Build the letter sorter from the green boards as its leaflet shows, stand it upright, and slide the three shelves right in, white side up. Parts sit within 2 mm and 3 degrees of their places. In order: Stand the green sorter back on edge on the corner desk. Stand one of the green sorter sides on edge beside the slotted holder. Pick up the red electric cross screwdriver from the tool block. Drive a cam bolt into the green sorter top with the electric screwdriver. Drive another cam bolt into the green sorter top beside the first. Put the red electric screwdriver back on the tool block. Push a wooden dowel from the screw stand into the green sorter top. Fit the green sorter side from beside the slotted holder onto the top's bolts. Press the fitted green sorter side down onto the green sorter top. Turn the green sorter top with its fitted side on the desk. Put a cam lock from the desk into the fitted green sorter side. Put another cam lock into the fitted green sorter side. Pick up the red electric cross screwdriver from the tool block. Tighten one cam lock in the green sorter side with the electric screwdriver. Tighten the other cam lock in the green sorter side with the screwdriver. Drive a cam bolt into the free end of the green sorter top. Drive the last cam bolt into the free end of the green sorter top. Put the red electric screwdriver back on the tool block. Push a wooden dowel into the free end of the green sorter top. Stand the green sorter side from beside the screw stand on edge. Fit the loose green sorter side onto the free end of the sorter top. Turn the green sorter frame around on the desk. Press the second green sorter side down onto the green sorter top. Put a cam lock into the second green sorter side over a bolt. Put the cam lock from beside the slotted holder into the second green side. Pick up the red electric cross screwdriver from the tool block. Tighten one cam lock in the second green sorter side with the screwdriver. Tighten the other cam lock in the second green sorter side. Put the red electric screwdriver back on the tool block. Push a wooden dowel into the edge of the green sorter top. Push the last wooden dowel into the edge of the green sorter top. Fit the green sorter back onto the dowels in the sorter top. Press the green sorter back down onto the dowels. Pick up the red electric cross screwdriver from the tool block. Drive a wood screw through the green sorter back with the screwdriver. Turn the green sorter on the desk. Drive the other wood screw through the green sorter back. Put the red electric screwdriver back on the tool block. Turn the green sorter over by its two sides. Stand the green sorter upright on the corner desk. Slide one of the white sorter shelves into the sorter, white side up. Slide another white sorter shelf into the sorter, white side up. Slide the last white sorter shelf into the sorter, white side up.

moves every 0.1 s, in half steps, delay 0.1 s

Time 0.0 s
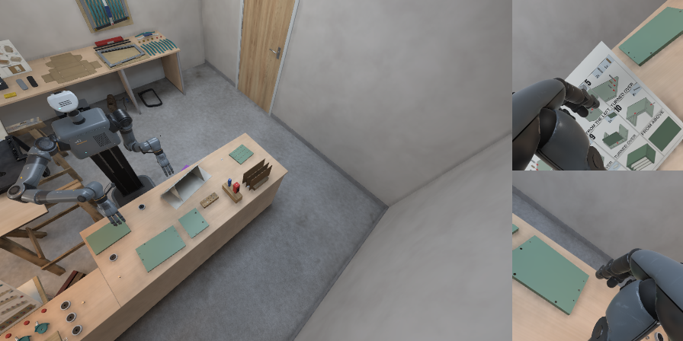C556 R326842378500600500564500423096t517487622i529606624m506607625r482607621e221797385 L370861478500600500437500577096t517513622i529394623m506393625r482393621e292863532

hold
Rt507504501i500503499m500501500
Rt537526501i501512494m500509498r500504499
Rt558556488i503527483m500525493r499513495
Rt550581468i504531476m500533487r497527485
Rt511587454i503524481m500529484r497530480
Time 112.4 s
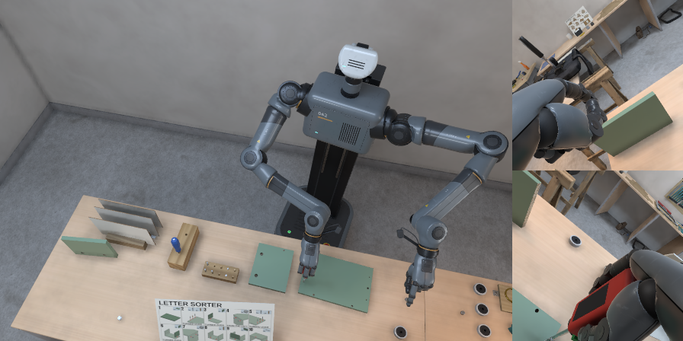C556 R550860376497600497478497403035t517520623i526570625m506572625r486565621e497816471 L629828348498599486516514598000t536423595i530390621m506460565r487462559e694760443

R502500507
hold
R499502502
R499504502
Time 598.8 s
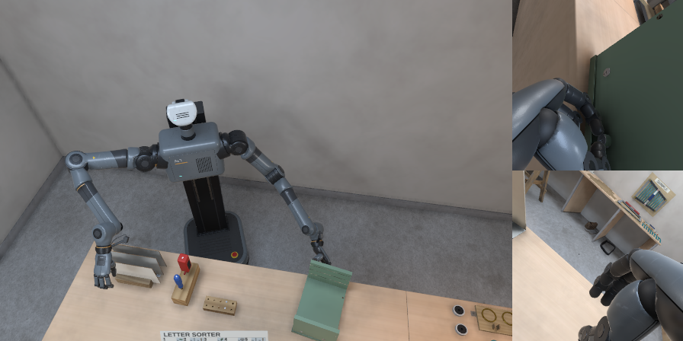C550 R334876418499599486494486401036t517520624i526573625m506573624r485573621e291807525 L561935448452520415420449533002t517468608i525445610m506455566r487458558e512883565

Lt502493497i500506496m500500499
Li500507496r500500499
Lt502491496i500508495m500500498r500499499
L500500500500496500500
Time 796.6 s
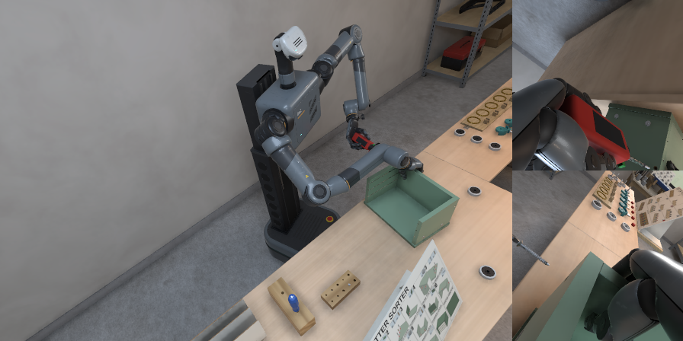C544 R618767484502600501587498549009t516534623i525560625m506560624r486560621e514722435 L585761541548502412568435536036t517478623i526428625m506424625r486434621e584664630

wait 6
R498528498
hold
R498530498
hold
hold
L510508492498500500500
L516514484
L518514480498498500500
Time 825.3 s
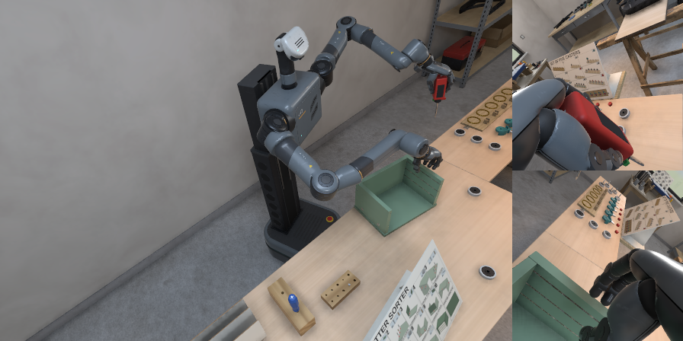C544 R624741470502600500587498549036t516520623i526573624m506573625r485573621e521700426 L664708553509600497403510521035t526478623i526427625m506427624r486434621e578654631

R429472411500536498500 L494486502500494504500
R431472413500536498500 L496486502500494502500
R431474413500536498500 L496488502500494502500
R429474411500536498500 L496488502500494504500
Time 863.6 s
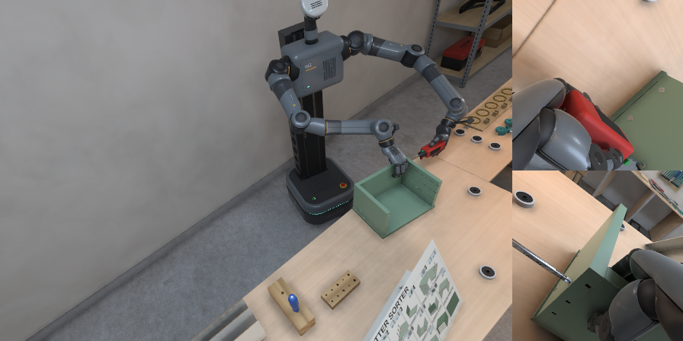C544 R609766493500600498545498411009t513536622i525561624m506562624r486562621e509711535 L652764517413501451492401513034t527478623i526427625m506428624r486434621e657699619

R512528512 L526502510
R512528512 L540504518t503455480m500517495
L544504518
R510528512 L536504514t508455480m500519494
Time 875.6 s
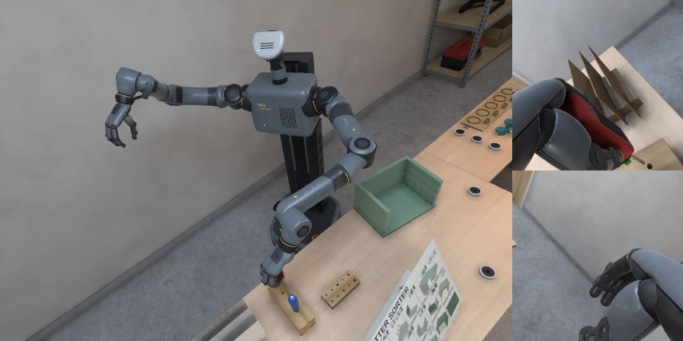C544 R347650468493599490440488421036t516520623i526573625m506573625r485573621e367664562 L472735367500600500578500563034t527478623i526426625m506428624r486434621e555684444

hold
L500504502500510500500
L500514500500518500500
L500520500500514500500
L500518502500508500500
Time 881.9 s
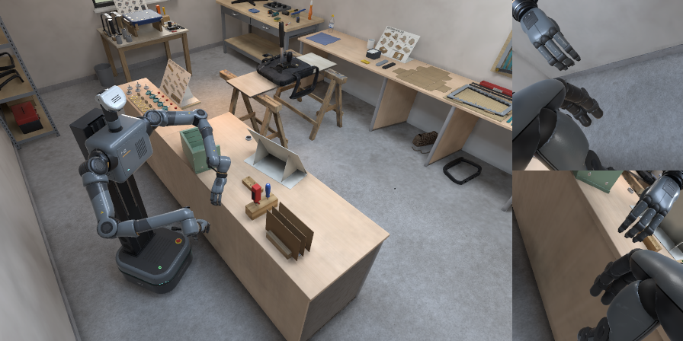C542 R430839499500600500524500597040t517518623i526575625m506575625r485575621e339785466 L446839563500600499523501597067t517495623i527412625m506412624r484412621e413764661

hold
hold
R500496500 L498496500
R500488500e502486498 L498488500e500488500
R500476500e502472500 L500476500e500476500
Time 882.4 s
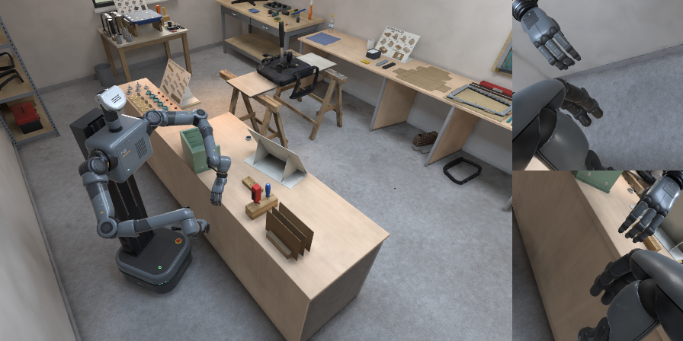C542 R430838499500600500524500597040t517518623i526575625m506575625r485575621e339785466 L446838563500600499523501597067t517495623i527412625m506412624r484412621e414764661

R500464500e502462500 L500464502e500464500
R500456500e500458500 L500456502e500458500
R500446500e500456498 L500446500e500452502
R500450500e500458498 L500452500e500456500
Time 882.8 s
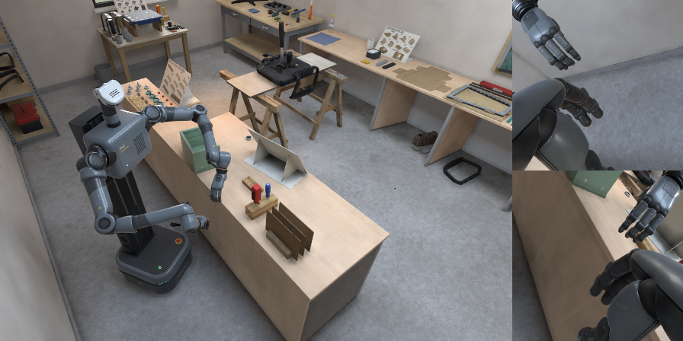C542 R430829499500600500524500597040t517518623i526575625m506575625r485575621e339778466 L446830564500600499523501597067t517495623i527412625m506412624r484412621e413756661

R500458500e500460500 L500458500e500460500
R498462500e500460500 L498462500e500460500
R498460500e500458500 L500460500e500458500
R500458500e500458500 L500458500e500458500
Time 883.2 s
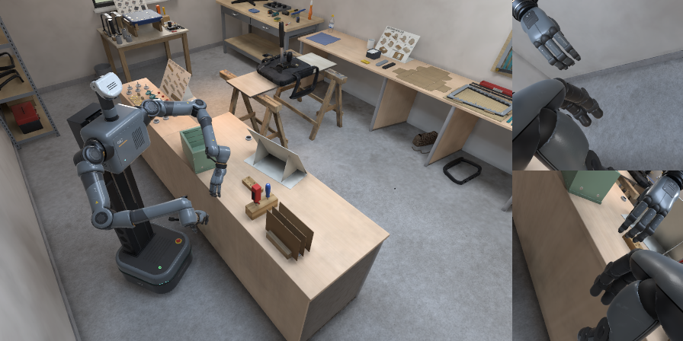C542 R430820499500600500524500597040t517518623i526575625m506575625r485575621e339768466 L446820564500600499523501597067t517495623i527412625m506412624r484412621e414747661

R500458500e502458500 L500458500e500460500
R500460500e502458500 L500458500e500460500
R500458500e500458500 L500458500e500458500
R500456500e500458500 L500458500e500458500
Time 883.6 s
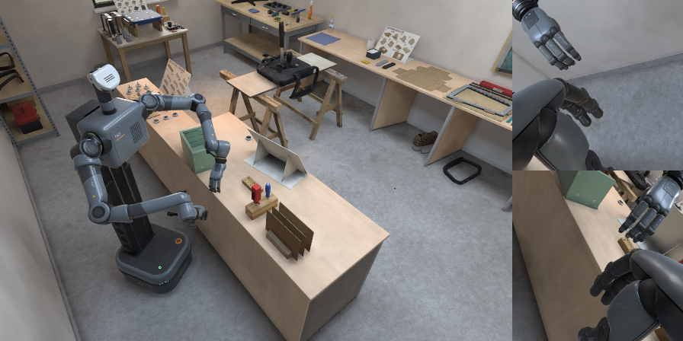C542 R430810499500600500524500597040t517518623i526575625m506575625r485575621e339759466 L446810564500600499523501597067t517495623i527412625m506412624r484412621e414738661

R500458500e500460500 L500460500e500458500
R498462500e500460500 L498460500e500460500
R500462500e500460500 L500460500e500460500
R500464500e502462502 L500466500e500462498
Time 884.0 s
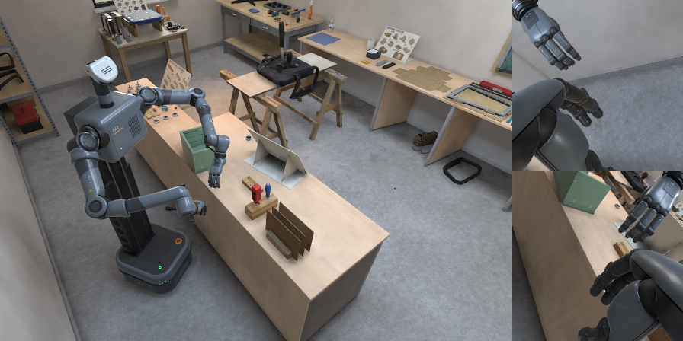C542 R430800499500600500524500597040t517518623i526575625m506575625r485575621e339748466 L446800563500600499523501597067t517495623i527412625m506412624r484412621e414726661

R500474500e502466504 L500476500e500468498
R500488500 L500488500
L500496500
hold
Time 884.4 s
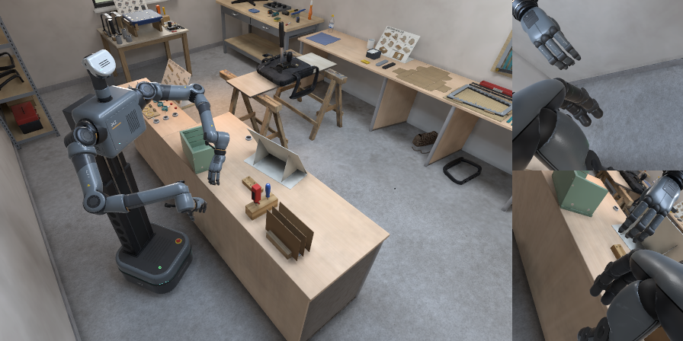C542 R430797499500600500524500597040t517518623i526575625m506575625r485575621e339743466 L446797564500600499523501597067t517495623i527412625m506412624r484412621e414722660

R500498500
hold
hold
B500500496
B500500488
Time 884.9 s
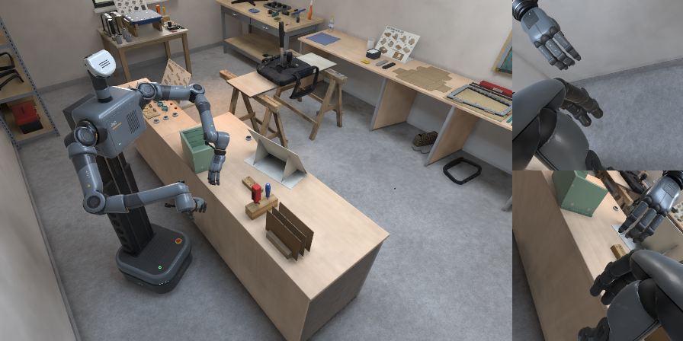C542 R430797499500600500524500597040t517518623i526575625m506575625r485575621e339743466 L446797563500600499524501597067t517495623i527412625m506412624r484412621e414722660

B500500475
B500500463
R498500496 L498498496 B500500453
R496500496 B500500445
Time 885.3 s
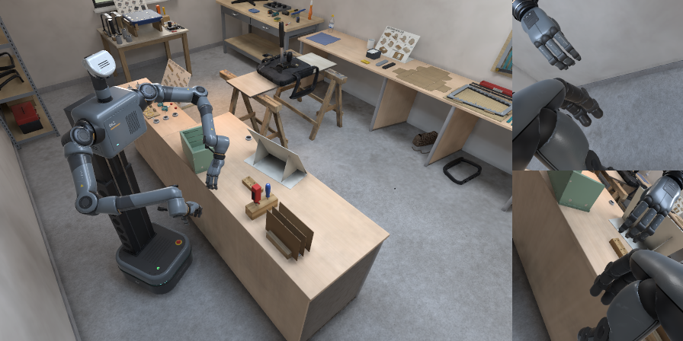C542 R423797490500600500532500595040t517518623i526575625m506575625r485575621e332743465 L444797553500600499531501595067t517495623i527412625m506412624r484412621e419722654

L498500496 B500500438
R498498500 L498500498 B500500432
B500500426
R498500498 B500500423
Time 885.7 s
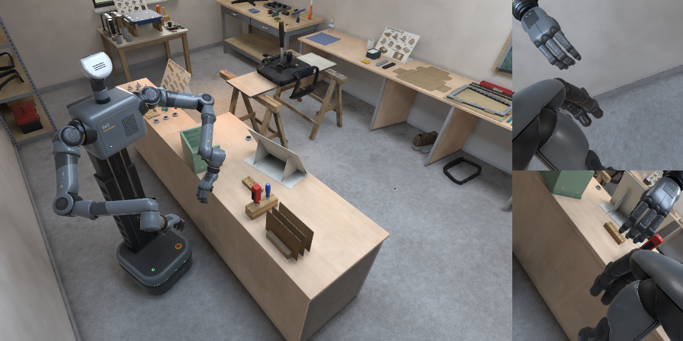C542 R400797468500600500552500585040t517518623i526575625m506575625r485575621e303743464 L435797524499600499552501586067t517495623i527412625m506412624r484412621e433722626

B500500422
B500500423
B500500424
R500498502 B500500428
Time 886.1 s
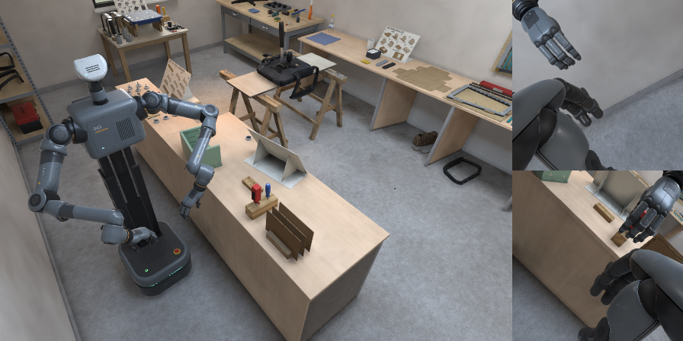C542 R371797450500600500571500571040t517518623i526575625m506575625r485575621e277743470 L418797497499600500570501571067t517495623i527412625m506412624r484412621e441722597

B500500434
B500500441
B500500450
R502500502 B500500460
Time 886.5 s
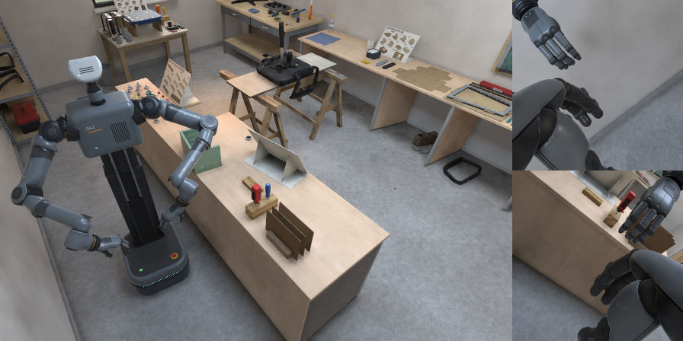C542 R346797442500600500583500556040t517518623i526575625m506575625r485575621e257743478 L401797479499600500582501557067t517495623i527412625m506412624r484412621e442722574

L502500502 B500500470
R504498502 B500500481
R504498502 L504500502 B499500492
L504500502 B494500499
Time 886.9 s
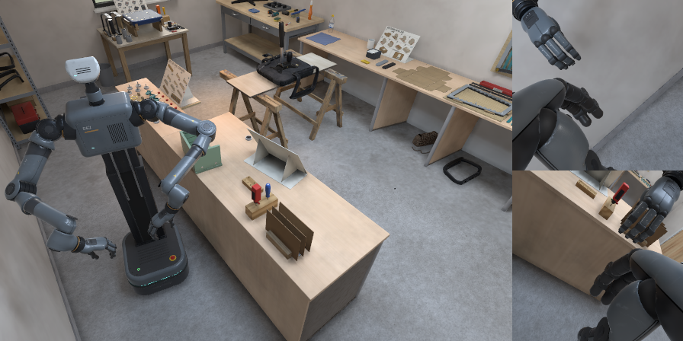C542 R337797441500600500586500551040t517518623i526575625m506575625r485575621e250743482 L394797474499600500586501551067t517495623i527412625m506412624r484412621e441722566

B484500501
R500498504 B472500500
L496494510 B460500500
B451500499
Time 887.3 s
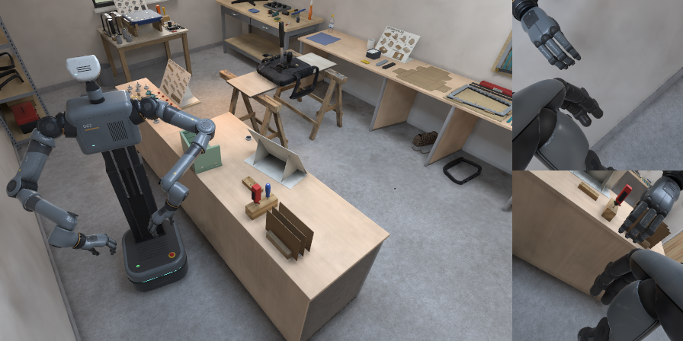C542 R335798448500600501586500551040t517518623i526575625m506575625r485575621e248743488 L392798481499600500586501552067t517495623i527412625m506412624r484412621e439722572

B443500499
B439500498
B436500498
B438500499
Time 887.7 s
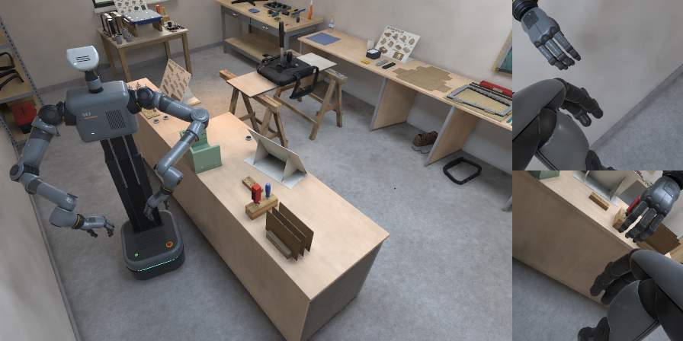C542 R324797472500600500586500551040t517518623i526575625m506575625r485575621e238743511 L381797506499600500586501551067t517495623i527412625m506412624r484412621e429722594

B441500499
B446500499
B454500499
B464500499
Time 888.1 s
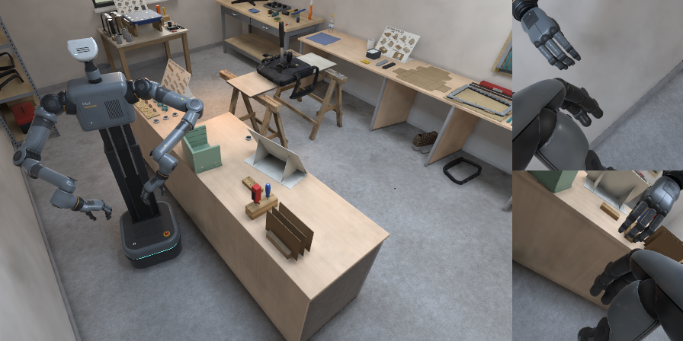C542 R312796498500600500586500551040t517518623i526575625m506575625r485575621e226743539 L370797532499600499586501551067t517495623i527412625m506412624r484412621e417722622

B476500500
B489500500
B498500502
B501500508
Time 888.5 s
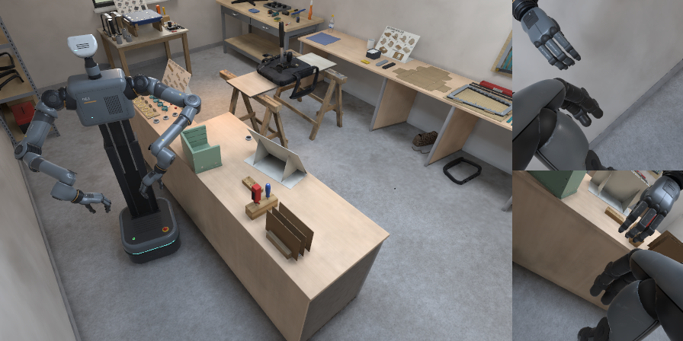C542 R310796504500600500586500550040t517518623i526575625m506575625r485575621e223743546 L367797538499600499586501551067t517495623i527412625m506412624r484412621e415722628

B501500516
B500500524
R502496506 B500500530
B500500536
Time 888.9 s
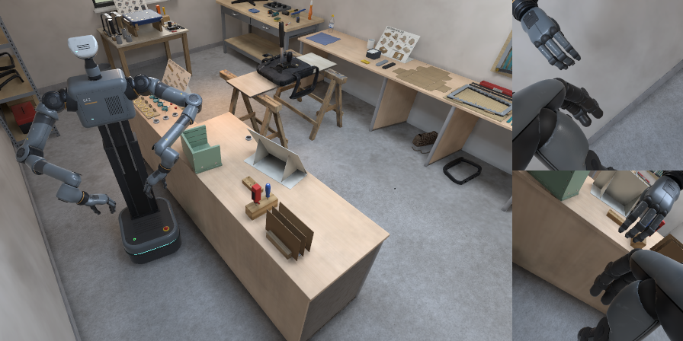C542 R319797505500600500583500556040t517518623i526575625m506575625r485575621e230743541 L374797542499600500583501556067t517495623i527412625m506412624r484412621e415722636

L502500502 B500500541
R502500498 B500500547
R502500500 B500500553
B500500558
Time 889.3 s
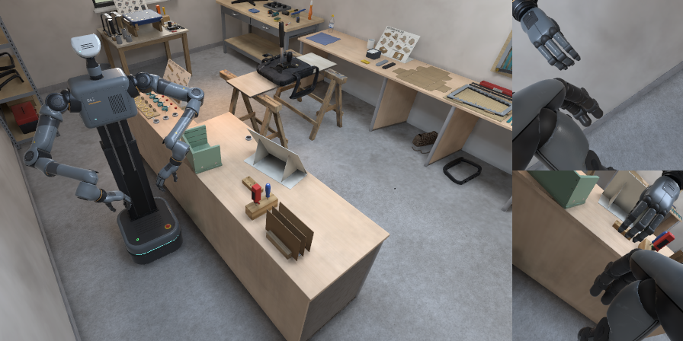C542 R338797510500600500574500567040t517518623i526575625m506575625r485575621e245743534 L388797555499600500574501567067t517495623i527412625m506412624r484412621e415722654

B500500563
R500498504498498500500 B500500568
L502500502 B500500572
R502500500 B500500575
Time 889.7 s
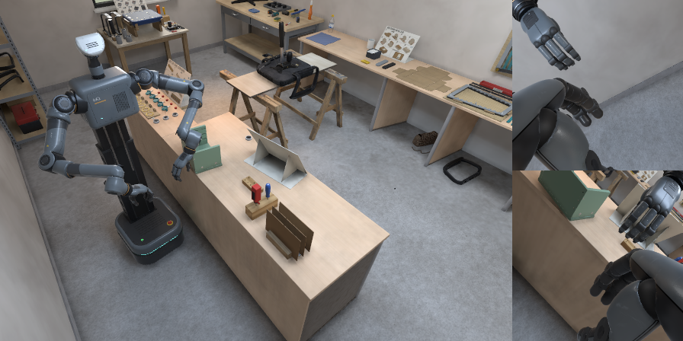C542 R364797524500600499558500581040t517518623i526575625m506575625r485575621e268743528 L403797578499600499559501581067t517495623i527412625m506412624r484412621e410722680

B500500577
B500500581
B500500583
B500500584
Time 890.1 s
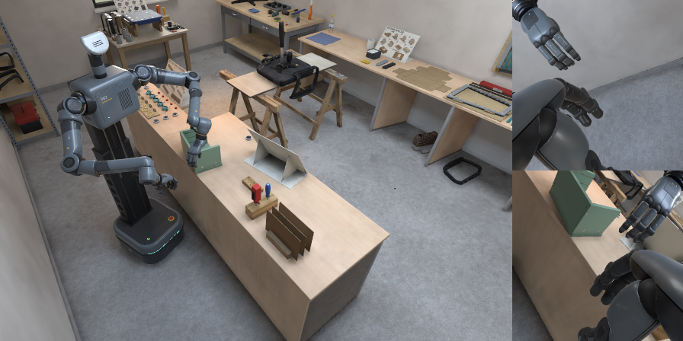C542 R387797543500600499540500592040t517518623i526575625m506575625r485575621e289743526 L415797604500600499540501592067t517495623i527412625m506412624r484412621e401722701

B500500584
B500500584
B500500584
B500500583
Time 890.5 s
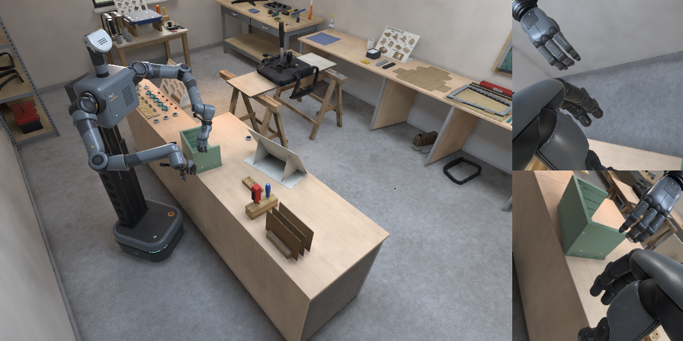C542 R409797571500600499515501599040t517518623i526575625m506575625r485575621e318743530 L420797637500600499516501599067t517495623i527412625m506412624r484412621e383722728

B500500582
B500500579
B500500576
B500500572
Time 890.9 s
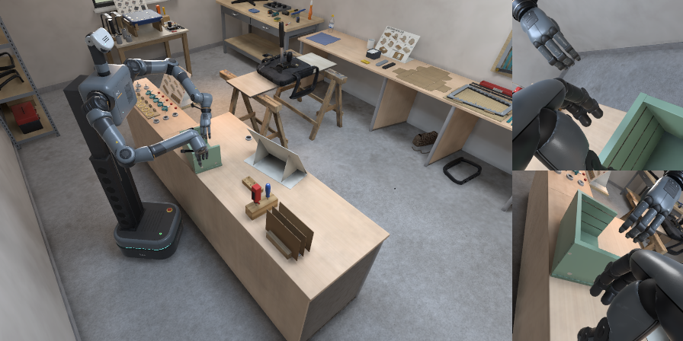C542 R424797607500600499488501599040t517518623i526575625m506575625r485575621e351743545 L417797674500600499488501599067t517495623i527412625m506412624r484412621e352722753

B500500568
B500500563
B500500558
R500500498 B500500553
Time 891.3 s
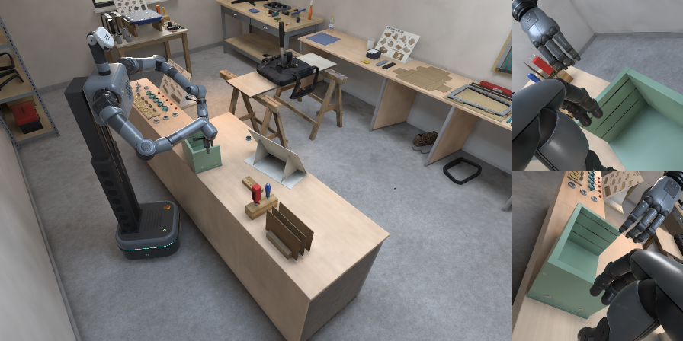C542 R428797635501600500469501595040t517518623i526575625m506575625r485575621e369743559 L408797698500600499469501595067t517495623i527412625m506412624r484412621e330722764

L500500498 B500500548
B500500542
B500500536
R500500496 L500498498 B500500529
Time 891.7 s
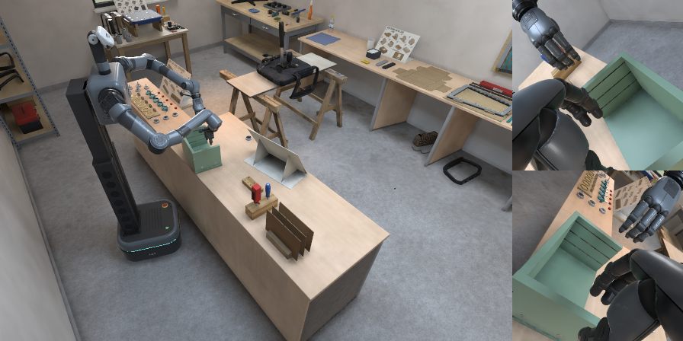C542 R428797654501600500456501590040t517518623i526575625m506575625r485575621e379743571 L400797714500600499457501590067t517495623i527412625m506412624r484412621e313722768

B500500522
B500500516
R500500498 L502500496 B500500509
hold
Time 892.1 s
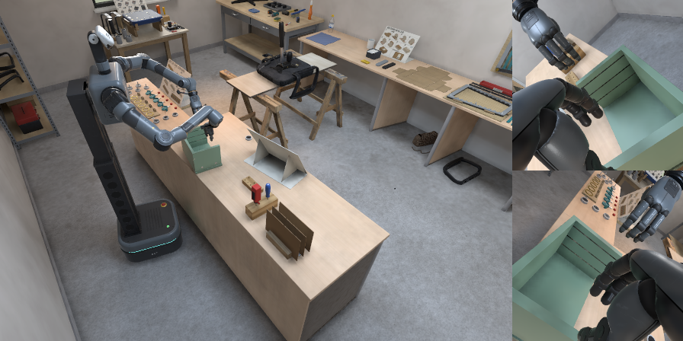C542 R428797660501600500452501588040t517518623i526575625m506575625r485575621e382743575 L396797719500600499452501588067t517495623i527412625m506412624r484412621e307722769

hold
R500514498 L500514498t500497500i500502500m500502500r500502500 B500500500
R500528496 L502528496t500491500i499508500m500507500r501508500
R500542494500502500500 L502544494500502500500t500487500i499513500m500512500r501512500
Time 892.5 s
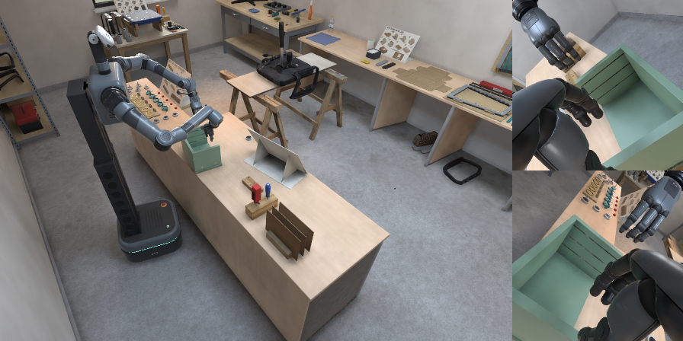C542 R428799660501600500452500588040t517518623i526575625m506575625r485575621e383744576 L396799719500600499452501588064t517493623i527413625m506413624r484413621e307723769

R502550492 L504550494t500495500i500502500m500501500r501506500
R502544494500502500500 L502542494t501480497i499510499m500505499r500505500
R502528496 L502528496t500498500i500503500m500504500r500503500
R500514496 L500514498t500500501m500504500
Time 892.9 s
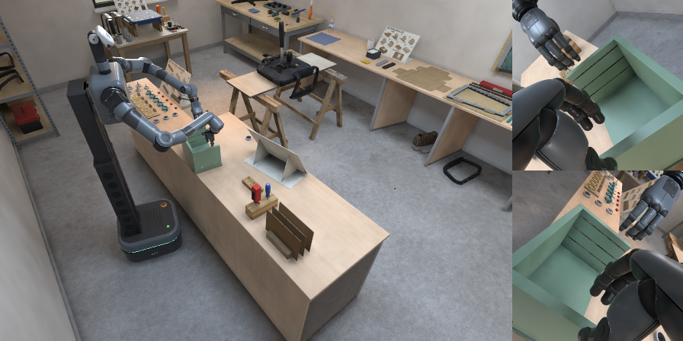C542 R428809659500600500453500588040t517518623i526575625m506575625r485575621e381747577 L397809718500600499453501588036t517476622i526426624m506422624r485423621e309729766

Lt500502501i500501500m500500501
Lt500502500i500500501m500502500
Lt500501500i500499500m500502500
R500502500t500503500i500498500m500497500r500497500 L500504500t500499500i500502500r500503500
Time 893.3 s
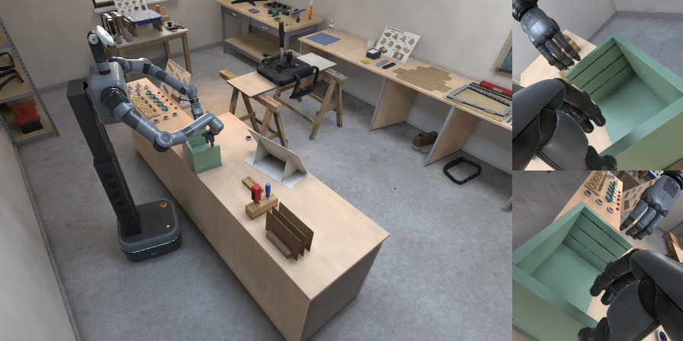C542 R428809659501600500453500588040t517518623i526575625m506575625r485575621e381747577 L397810718500600499453501588039t517480623i526425625m506424624r485424621e309729766

R504518500t500505500i500495500m500495500r500495500 L498520502502502500500t500496500i500505499m500504500r500505500
R506536500500500502500 L494538502i500505500m500504500
R504550502t500505500i500498500m500499500 L496554502m500504500r500503500
R502558502t501515497i499492499m500496499 L498562500t500492499i500504500m500501500
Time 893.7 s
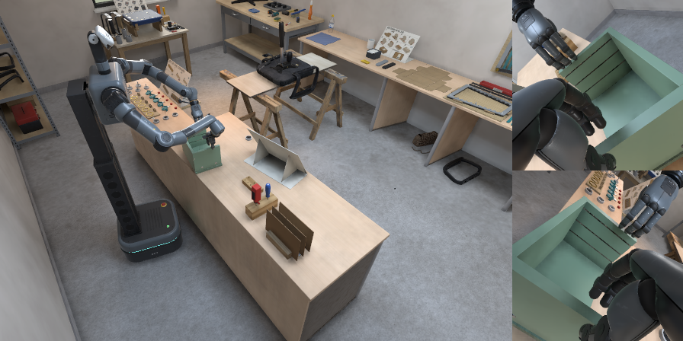C542 R429817659500600500453500588031t517523623i526571625m506570625r485570621e380749581 L396817718500600500453500589031t517477623i526430625m506428624r485429621e310733764

R500562500t500501500i500499500m500499500 L500564500t500499500i500501500m500501500
R500562500t499496500 L498564500t500494499i500504499m500502500e514526480
R498552500t499493501m500502500 L500552498500500500500t500503500i500498500m500501500
R498536500m500501500 L500538500
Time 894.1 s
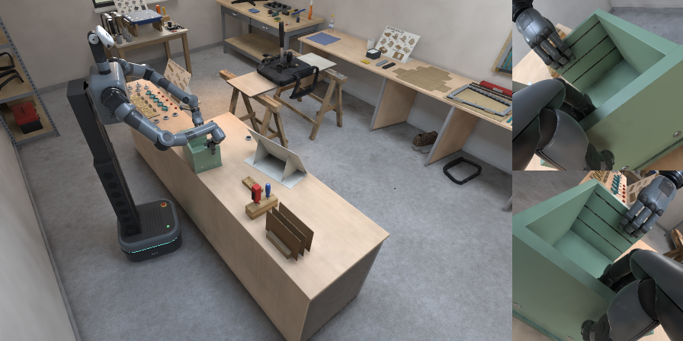C542 R429830659499600500453500588028t517525623i526569624m506569624r485570621e379752587 L396831718500600500454500589024t517472623i525433624m506430624r485430621e313739760

R500520500 L498522500t500504501
hold
hold
hold
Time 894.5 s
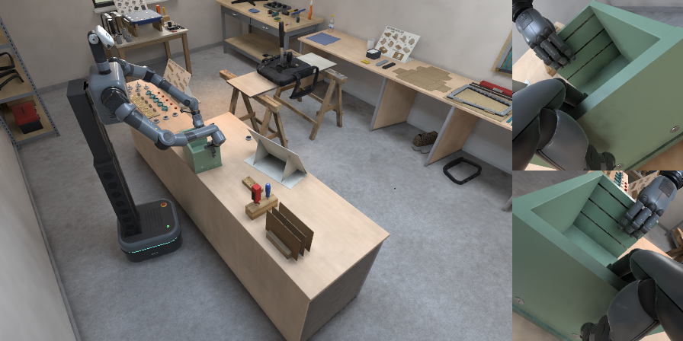C542 R429832659500600500453500588029t517524623i526569624m506570624r485570621e379752589 L396833718500600500454500589030t517476624i526430624m506430624r485430621e313740759

Rt500502500i500498500m500498500r500497500 Lt500497500i500502500m500502500r500503500
Rt500504500i500496500m500495500r501494500 Lt500494500i500504500m500504500r500505500
Ri500496500 Li500504500m500504500
Rt500504500i500496500m500495500r501494500 Lt500495500i500504500m500504500r500505500
Ri500496500m500495500r501494500 Lt500496500i500504500m500504500r500505500
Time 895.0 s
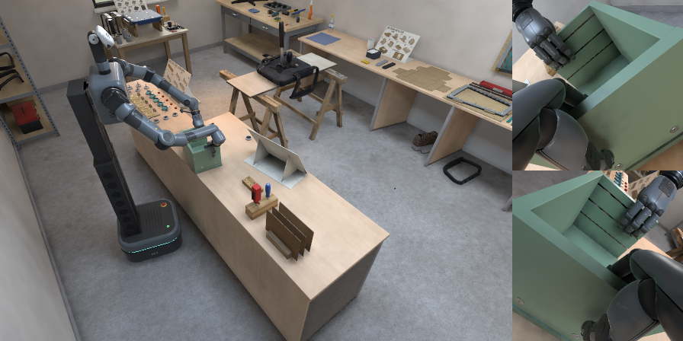C542 R429832659500600500453500588021t517528623i525566624m506565624r486565621e379753588 L396833718500600500454500589021t517471624i525434625m506434624r486434621e313740759

Rt500503500i500496500m500495500r501494500 Lt500496500i500504500m500504500r500505500
Rt500503500i500495500m500501500r500500499 Lt500496500i500505500m500504500r500500499
Rt500503500i500495500m500501500 Lt500496500i500499500m500499500r500499500
R500500496t500503501i500501500r500501499 Lt500493498i500504499m500502499r500502499
